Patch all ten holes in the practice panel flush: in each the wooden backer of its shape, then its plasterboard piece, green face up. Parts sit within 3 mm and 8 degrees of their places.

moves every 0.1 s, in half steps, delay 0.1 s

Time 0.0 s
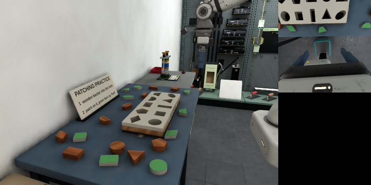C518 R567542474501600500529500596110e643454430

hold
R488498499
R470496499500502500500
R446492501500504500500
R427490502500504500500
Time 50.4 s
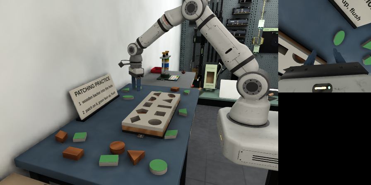C518 R489586523501600500464500593058e556480476

R446510553500554500500
R457518543501544502500
R472518528501528502500
R487516514500514500500
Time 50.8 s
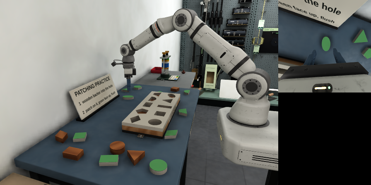C518 R478588533501600500499500600058e548491483

R496512505
R500506500
hold
hold
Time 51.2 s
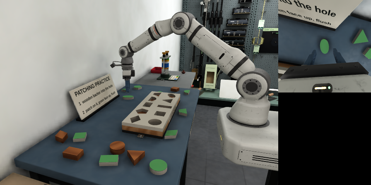C518 R477590534501600499503501600058e546495485

hold
hold
R502526499
R502550499
R500558500
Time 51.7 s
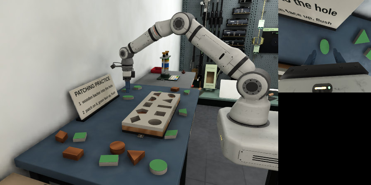C518 R477594534501600499503500600058e545495485

R500546500501500502496
R502528499
R500510500500500500496
R500502500500500500496
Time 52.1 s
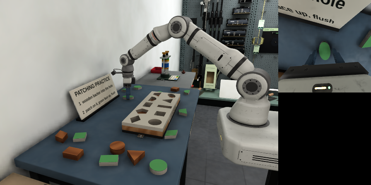C518 R477602534500600500503500600053e543499487

hold
R500498500500500500496
R500498500
R500500500500500500496
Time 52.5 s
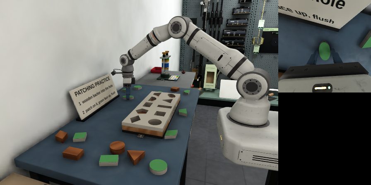C518 R477602534501600500503500600046e543499487

hold
R502498499500500500496
hold
R500500500500500500496
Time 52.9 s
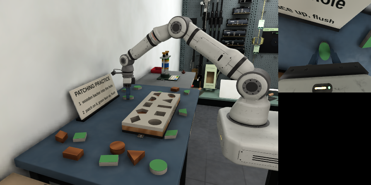C518 R477602534501600500503500600039e543499487

R500496500
R502480499500500500496
R506460499500504500500
R523440493500514500500
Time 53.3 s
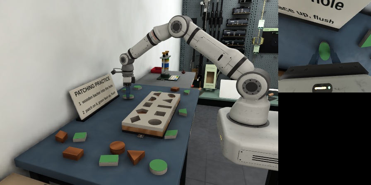C518 R477600534501600500503500600038e543498486

R544432484500526500500
R569440476500540500500
R587456469500552500500
R597474466500560500500
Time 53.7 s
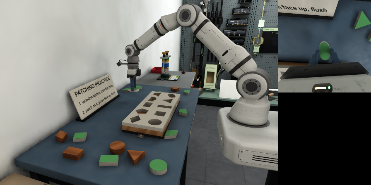C518 R488587530500600500525500597038e552487482

R601486464499562498500
R601494464497562499500
R602498466497562499500
R602498466500564500500
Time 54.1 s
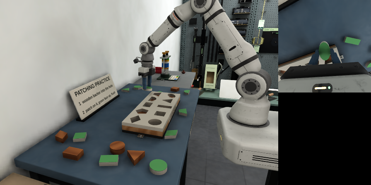C518 R509585522500600500565500576038e565473475

R601500464500564500500
R601500464499562498500
R599504465499560498500
R582508471499550498500
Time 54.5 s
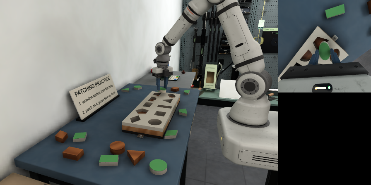C518 R530585515500600500592500539038e578465469

R561512478499538498500
R533516490500520500500
R513516495500508500500
R502510499
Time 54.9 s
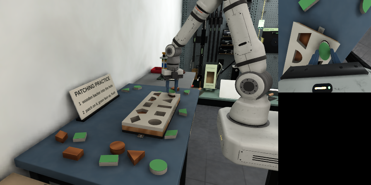C518 R541588511500600500599500517038e585461465

R500504500
hold
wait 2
R500502500
R500504500
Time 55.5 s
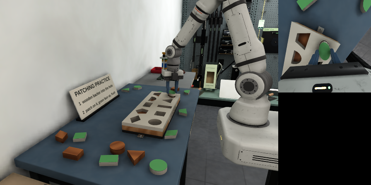C518 R541589511500600500599500516038e585462466

R500506500
R500508500
R499510498
R500510500
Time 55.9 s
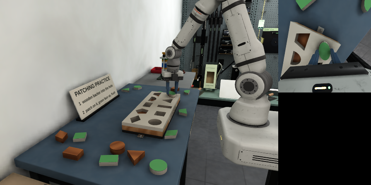C518 R541590511500600500599500516038e584462466

R500508500
R500508500
R500508500
R500504500
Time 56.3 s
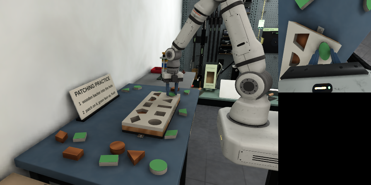C518 R541592511500600500599500516038e583463467

hold
hold
R500500500500500500510
R500500500500500500507
hold
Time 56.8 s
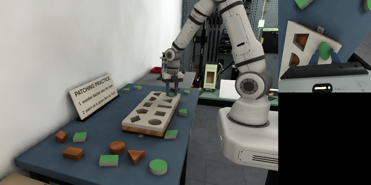C518 R541592511500600500599500516040e583463468

hold
R504490503500502500509
R510472511500504500500
R522464529500510500500
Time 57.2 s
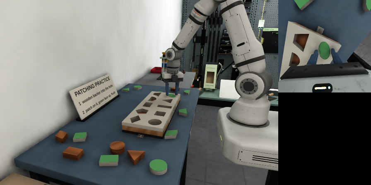C518 R542591511500600500599500516048e583463467

R541470553500520500500
R555482575500528500500
R564492589500532500500
R568498593500534500500
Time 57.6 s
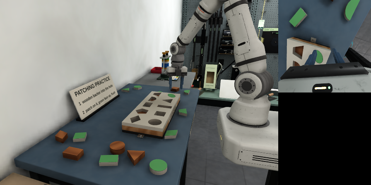C518 R550586523500600499600500500054e588462469

R571500594501536497500
R571500594501536497500
R568504593502534499500
R561510583500530500500
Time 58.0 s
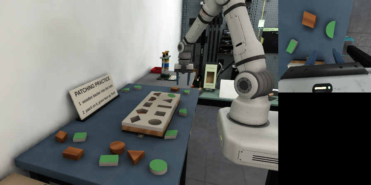C518 R565586543500600499597499475054e592465479

R549516565500524500500
R530520541502516499500
R515520520502508499500
R504514507
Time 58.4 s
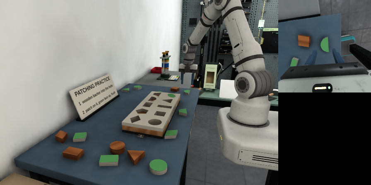C518 R574589555500600499592500460054e595469488

hold
R499502498
hold
hold
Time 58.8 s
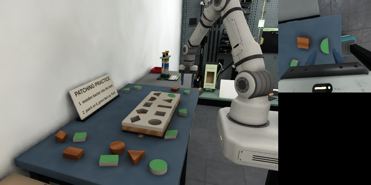C518 R574591555500600499592500460054e595470490

hold
R500524500500498500500
R497548499
R497556499500498500500
R498546501500498500496
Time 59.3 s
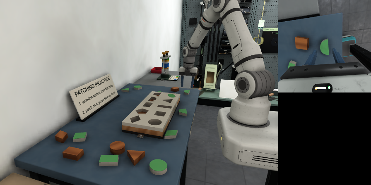C518 R574595555500600499592499461054e594472492

R502528499
R502512499
hold
R500500500500500500496
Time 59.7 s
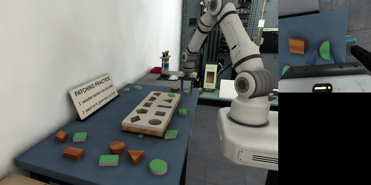C518 R574602555500600499592499461050e593475496

hold
R500500500500500500496
hold
R500500500500500500496
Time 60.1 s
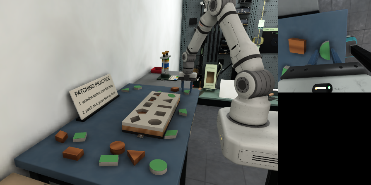C518 R574602555500600499592499461042e592475496

hold
R500500500500500500496
hold
R500496500500500500496
